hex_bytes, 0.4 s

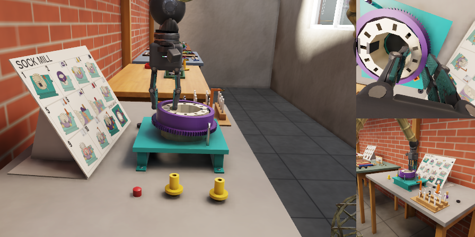R -29 196 779, -1 100 0, -100 -1 1, 40. Base. Camera 346, 1 30 95, 100 -3 0

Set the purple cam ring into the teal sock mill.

7F97B480C80080180595F800800800
